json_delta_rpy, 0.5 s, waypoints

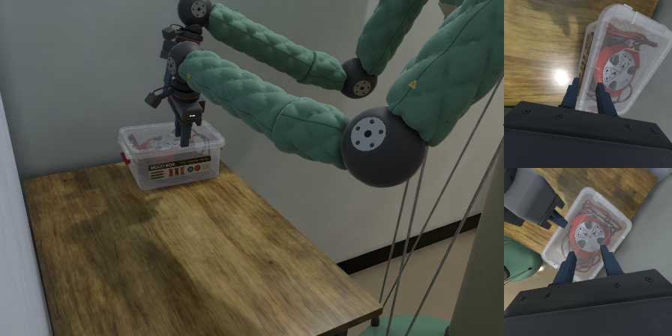R 751 -256 983, 24 24 -94, 92 -35 15, 45. L 734 -151 899, 11 -29 -95, 35 -88 31, 31. Camera 657 898 1326, -8 -90 -44, -100 8 3

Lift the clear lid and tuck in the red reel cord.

{"right": {"position": {"x": -0.3, "y": 0.7, "z": 0.1}}, "left": {"position": {"x": 2.4, "y": -6.4, "z": -20.0}, "rotation": {"roll": -0.1, "pitch": -0.1, "yaw": 0.0}}}
